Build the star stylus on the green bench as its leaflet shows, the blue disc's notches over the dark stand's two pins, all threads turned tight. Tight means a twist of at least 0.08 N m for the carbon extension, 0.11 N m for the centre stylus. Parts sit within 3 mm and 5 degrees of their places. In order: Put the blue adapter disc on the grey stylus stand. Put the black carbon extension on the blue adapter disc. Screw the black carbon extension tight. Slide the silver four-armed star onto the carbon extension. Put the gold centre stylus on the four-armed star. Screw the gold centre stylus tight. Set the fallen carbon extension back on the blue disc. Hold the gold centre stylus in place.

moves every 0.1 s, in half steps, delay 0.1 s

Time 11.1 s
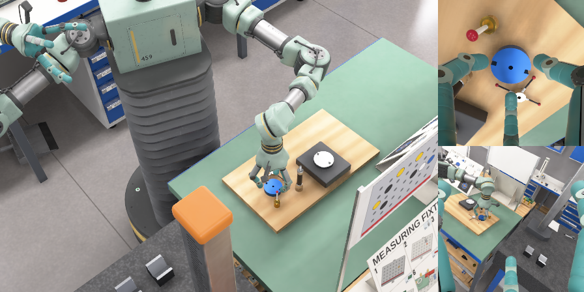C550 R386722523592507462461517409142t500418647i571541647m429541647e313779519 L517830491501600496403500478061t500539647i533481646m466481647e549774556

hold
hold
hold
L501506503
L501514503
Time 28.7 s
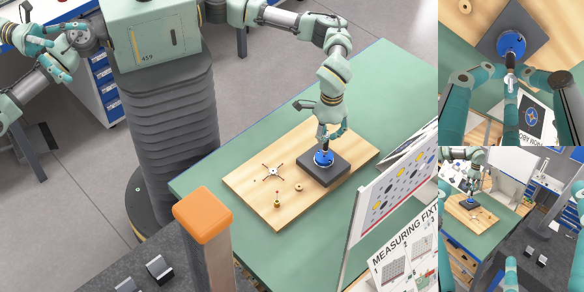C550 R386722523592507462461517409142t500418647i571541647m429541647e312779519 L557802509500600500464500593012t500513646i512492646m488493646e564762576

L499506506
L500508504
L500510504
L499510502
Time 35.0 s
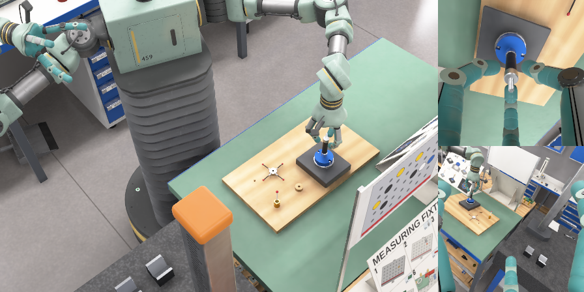C550 R386722523592507462461517409142t500418647i571541647m429541647e312779520 L557806509500600500400500496030t500523646i520488646m480488646e564743580

L498498503500344500500
L501498503501344498500
L501496503500346500500
L501496503501346498500
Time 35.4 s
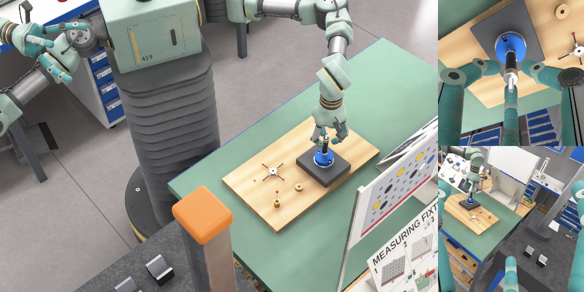C550 R386722523592507462461517409142t500418647i571541647m429541647e312779520 L557806509500600500433500426030t500523646i520488646m480488646e564746580

L499496502500346500500
L499496502500344500500
L499498502500344500500
L499498502500344500500
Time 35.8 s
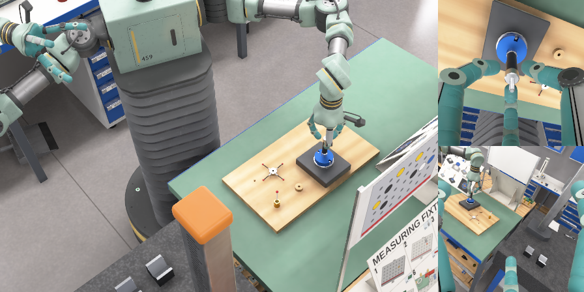C550 R386722523592507462461517409142t500418647i571541647m429541647e312779520 L557806509500600500505500400030t500523646i520488646m480488646e565748580

L499498502500344500500
L499498502500344500500
L501498503500346500500
L500498504500346500500
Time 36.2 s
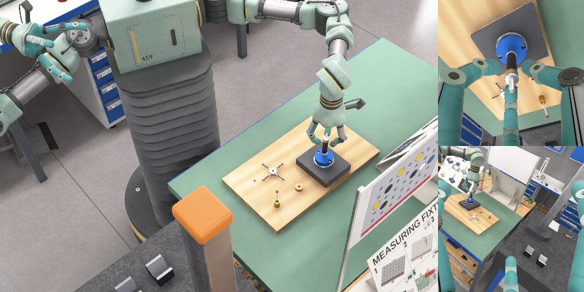C550 R386722523592507462461517409142t500418647i571541647m429541647e312779520 L557805509500600500576500434030t500523646i520488646m480488646e565751580

L500498504500346500500
L498496503500344500500e499530490
L499496502500344500500
L499496502500344500500
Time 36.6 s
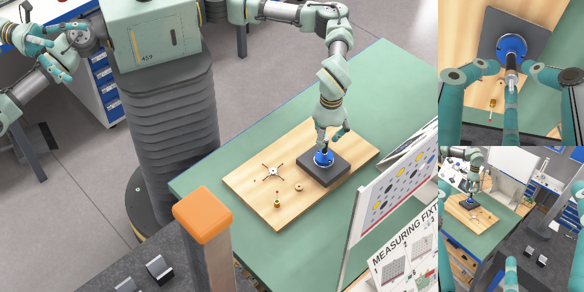C550 R386722523592507462461517409142t500418647i571541647m429541647e312779519 L557806510500600500600500508030t500523646i520488646m480488646e565754580

L499498502500344500500
L499498502500346500500
L499498502500346500500
L499498502500346500500t500492500i493504500m507504500
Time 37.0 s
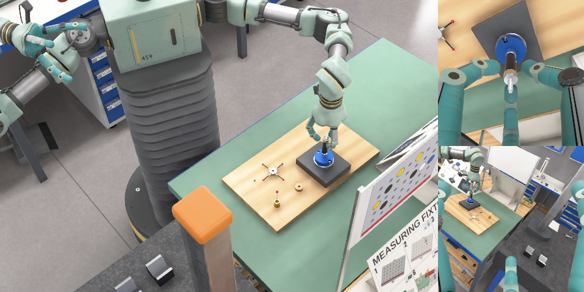C550 R386722523592507462461517409142t500418647i571541647m429541647e313779519 L557805509500600500564500577030t500523646i520488646m480488646e565759579

L501498503500344500500t500488500i490506500m510506500
L499498502500364500500t500489500i490506500m510506500
L499496502500398500500t500497499i496503498m504503498
Lt500495497i492504495m507505495
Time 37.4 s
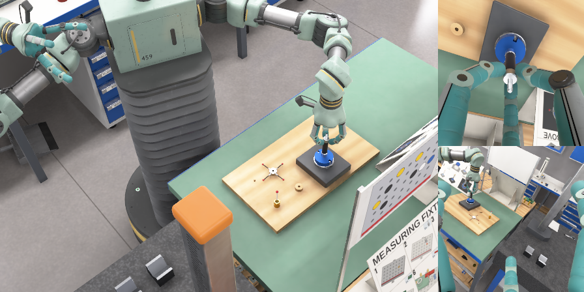C550 R386722523592507462461517409142t500418647i571541647m429541647e313779519 L557805509500600500491500600014t500514647i514492648m487492647e564763578

L498498503500480500500t500491494i487506492m511508492
L501498503500526500500t500493496i489504495m509506495
L500496504500574500500t500495497i492502496m506505496
L501496503500614500500
